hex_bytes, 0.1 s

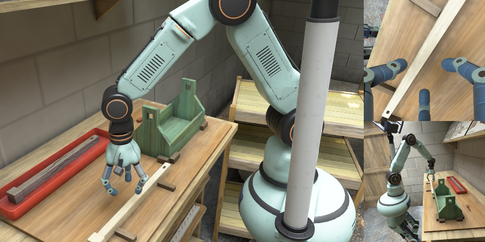R -130 574 651, 5 100 -4, -89 6 44, 56, tips 0 -36 146, 31 18 147, -31 18 146. Base. Camera 676, 2 48 87, 100 -4 0

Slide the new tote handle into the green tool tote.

7FD8008118008008009AB800800800800800800800800800800800800
